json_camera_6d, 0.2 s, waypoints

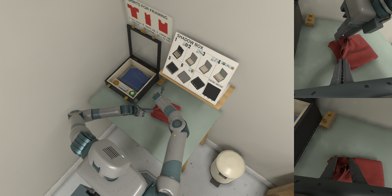R 133 23 1723, 21 8 98, 90 39 -22, 41. L 35 101 1695, 75 6 66, 59 39 -70, 3. Base. Camera 1565, -9 -49 -87
{"right": {"position": [0.133, 0.023, 1.723], "rotation": [0.394, -0.919, -0.011, 0.896, 0.386, -0.220], "gripper": 0.041}, "left": {"position": [0.035, 0.101, 1.695], "rotation": [0.299, -0.919, -0.255, 0.594, 0.389, -0.704], "gripper": 0.003}, "base": [0.000, 0.000, 0.000]}

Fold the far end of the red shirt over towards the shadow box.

{"right": {"position": [0.132, 0.018, 1.714], "rotation": [0.396, -0.918, -0.016, 0.896, 0.390, -0.213], "gripper": 0.041}, "left": {"position": [0.035, 0.100, 1.695], "rotation": [0.300, -0.919, -0.256, 0.598, 0.390, -0.700], "gripper": 0.002}, "base": [0.000, 0.000, 0.000]}
